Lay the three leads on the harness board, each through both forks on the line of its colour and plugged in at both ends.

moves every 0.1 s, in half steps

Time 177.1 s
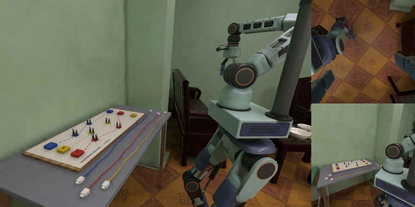C516 R618528509501600500492500600138e666462436

hold
B503498496
B511492484
B522484468
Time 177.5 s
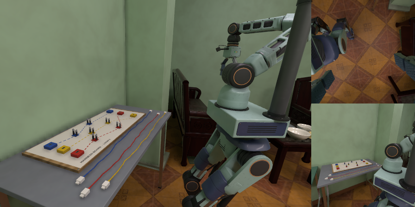C516 R618528511500600500495500600138e664462435

B531477454
B539471443
B544466435
B546464431
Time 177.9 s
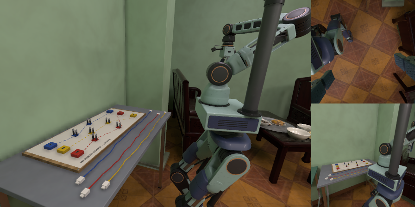C516 R613528519500600500513500599138e648463436

B545464431
B542467436
B537472445
B529478456
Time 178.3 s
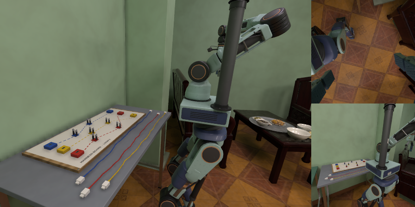C516 R611528529501600500531500595138e628462441

B520485470
B510493484
hold
hold
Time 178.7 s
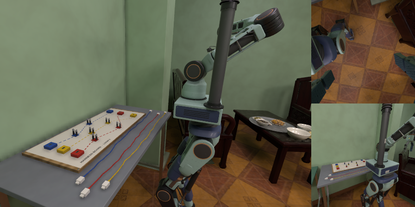C516 R611528530501600500535500594138e623462443

hold
hold
hold
hold
E504501
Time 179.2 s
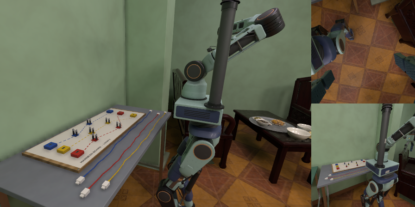C516 R611528530501600500535500594138e623462443

E523507
E554517
E587527
E609533
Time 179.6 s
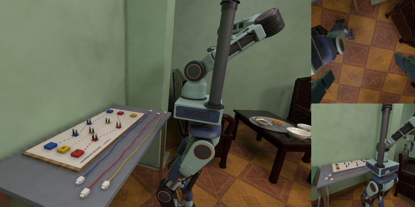C516 R611528530501600500535500594138e623462443

E612534
E597529
E565520
hold
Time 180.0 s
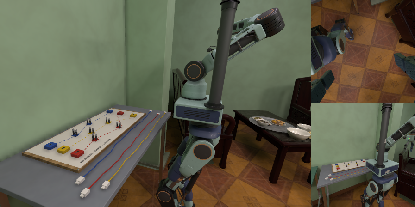C516 R611528530501600500535500594138e623462443

hold
hold
hold
hold
hold
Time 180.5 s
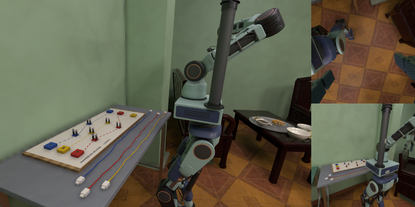C516 R611528530501600500535500594138e623462443

R471500510502496502460
R439498521505494503460
R409498532507490503460
R392498539507488503500e495478546
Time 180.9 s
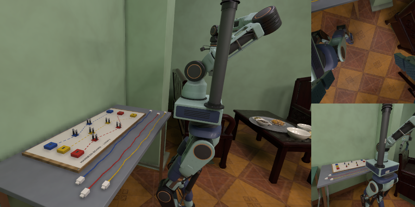C516 R596527535499600503530497595138e622460447

R384498541507488505500e495478554
R382498540509488506500e492476557
R382498531509490506460
R380498523508492507460
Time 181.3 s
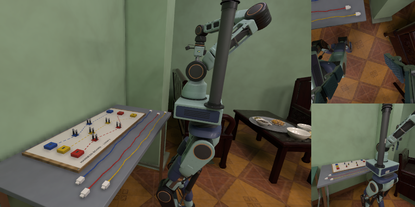C516 R574527542497600508523493597102e619453460

R379496516505494505460
R378498503503496503460e458464552
R378498491501498504460
R381498480500500502469
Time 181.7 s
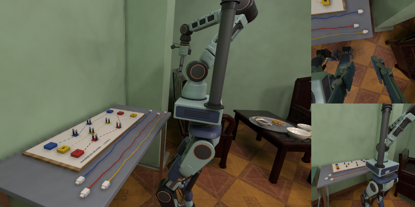C516 R544527543495599510520491598037e609444471

R383496470498504500500
R383498461496506501500
R388500452494508501500
R392500443492510500500
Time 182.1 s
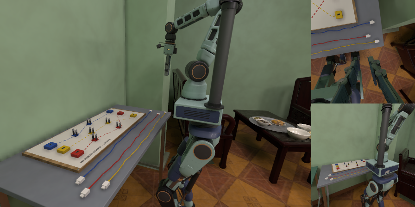C516 R523527535497600508523493597028e592435476

R396502434489514498500e417470514
R405506426487518497500e418476507
R412510414485524495500e414480500
R421514408482526494500e419486495
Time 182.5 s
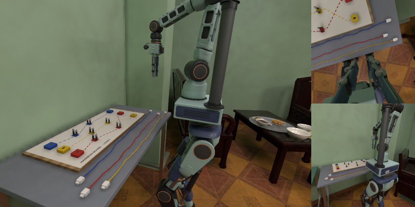C516 R500529516502600498538501592028e573429478

R430516402480528492500
R439518394478532490500
R448520392476534491500
R453524387476534491500
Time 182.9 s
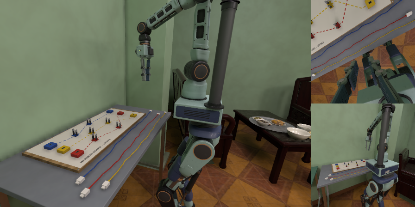C516 R487534493508598481559511580028e557428475

R453526387476534491500
R454528389476534491500
R452532390476534491500
R452534392476534491500
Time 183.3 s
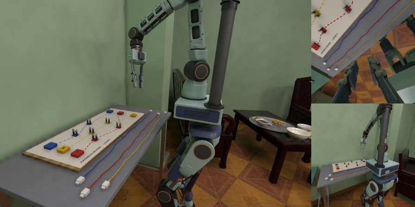C516 R477540469509593463578517561028e544429471

R451538394478532492500
R449540394478532492500
R449544394478530492500
R448546399480530492500e433524465
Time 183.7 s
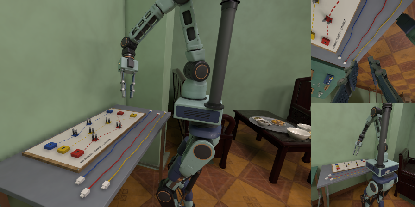C516 R467550446506585448590518539028e530432466

R448548401480530494500e435528463
R448550401480528494500
R446550401480528494500
R444548401480528494500
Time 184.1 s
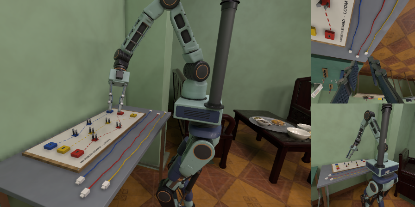C516 R456561424499577436597515517028e515439458

R447550403480528494500
R447552403482530494500
R449554403482530494500
R451558404480528494500e443558461
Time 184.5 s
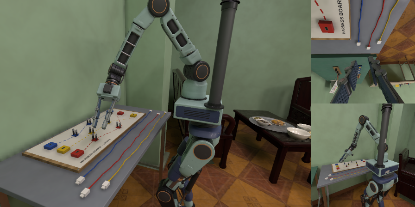C516 R445572402490568428599509495028e502449451

R454570410480528494500
R461578420482526494500
R471578439485524495500
R479574458487520497500
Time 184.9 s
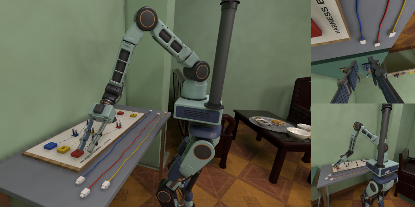C516 R439589387481560422597502477028e489464444

R486558474491514498500
R490544484494510499500
R494522491
hold
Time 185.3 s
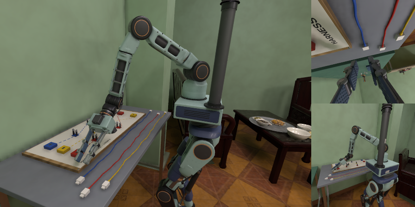C516 R437597383477557421596500472028e483474442

R500498500500502500500
hold
hold
R502512489
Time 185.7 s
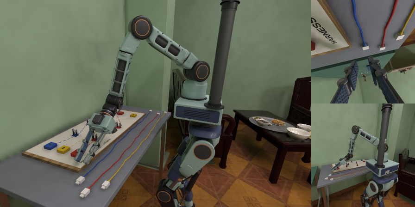C516 R437597383476557422596500471028e484473442

R506524478e497520478
R508534470
R506536470
R506536478
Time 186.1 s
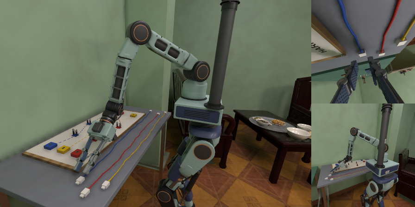C516 R439604377476557421596500471028e482479437

R501530487
R498522492
R499516496
R500508498
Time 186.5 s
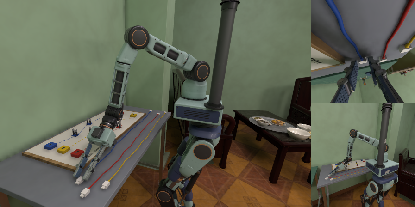C516 R438609376476557422596500471028e481484436

hold
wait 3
R500500500500500500472
hold
hold
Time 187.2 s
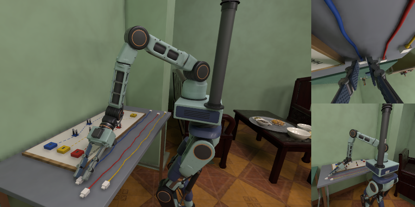C516 R438609376476557422596500471019e481484435

hold
hold
hold
R500488500502498502500
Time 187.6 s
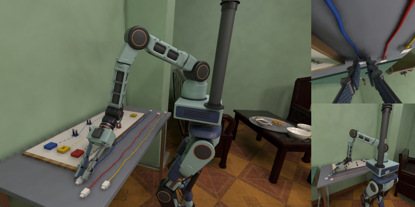C516 R438609376476557422596500471017e481484435

R500466500507496503500
R495444505516488507500
R484430512523482511500
R470436521532476516500e546434494
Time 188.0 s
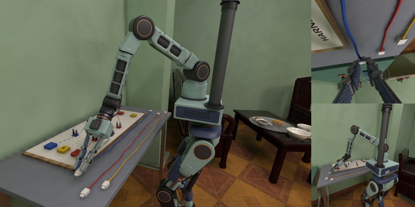C516 R437598377479564426597508479017e487472436

R457454528536472517500e538456486
R450472533539470518500
R446482536539470520500
R446484536539470520500
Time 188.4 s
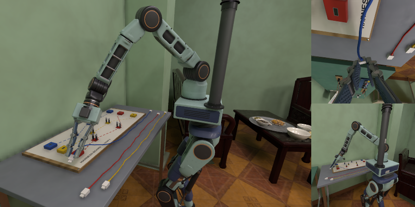C516 R427591384484580442597524505017e493466432

R444484536539470520500
R446486536539470520500
R446484536539470520500
R446482536539470520500
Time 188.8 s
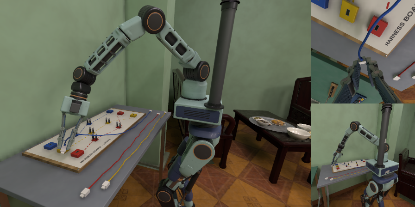C516 R415588391482591463588532535017e496468425

R449484538539470520500e515524456
R446484536540470522500
R448486536540470522500
R446486536539470520500
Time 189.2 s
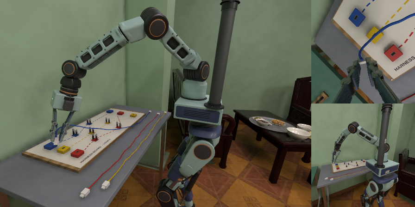C516 R405585398474595483574531560017e499473417

R446486536539470520500
R446488536539470520500
R447490538539472520500
R449500539539472520500
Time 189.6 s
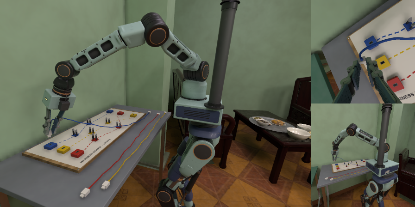C516 R392582408460591505551518584017e499480411

R450514543539470520500
R457532540532474518500
R470550533523484511500
R485554524514492507500
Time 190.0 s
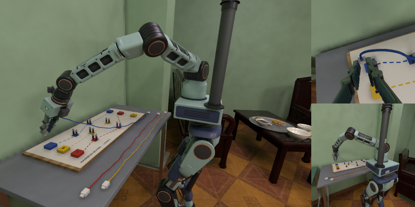C516 R384587415448584517534503594017e498489407

R494542511
R501524504
R500510502500500500500
R500502500
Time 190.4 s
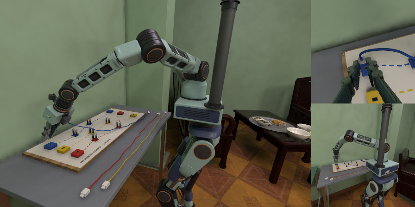C516 R382595418445582519532499595017e497494407

hold
hold
hold
hold
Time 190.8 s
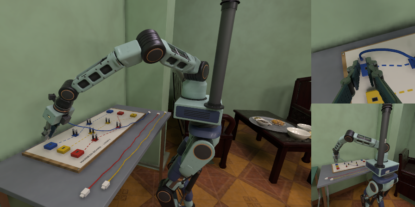C516 R382595418446582519532499595017e497494407

R502500498
hold
hold
hold
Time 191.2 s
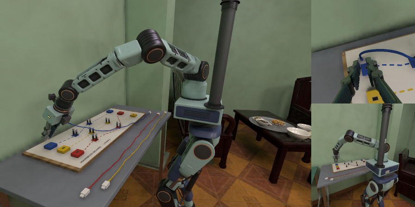C516 R383595417446582519532499595017e497494406

hold
hold
R515514501500498502500
R527528502
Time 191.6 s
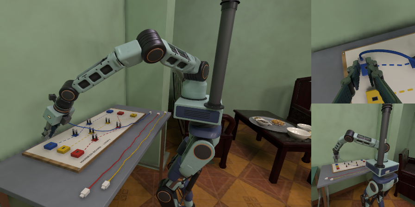C516 R384596417445582519532499595017e497493406

R521524502
R506514501
R500510500
R500510500498500500500
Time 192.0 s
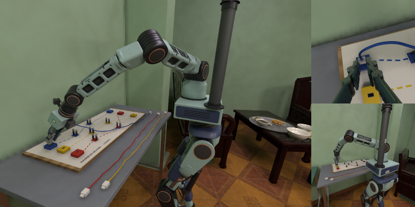C516 R386600418445581519531500595017e498494405

R502514500
R502520502
R504528501
R504536501
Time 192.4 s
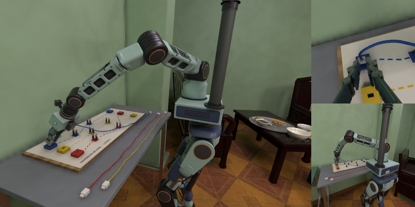C516 R386602418443580518531501595017e498495405

R504532501
hold
hold
R504516501
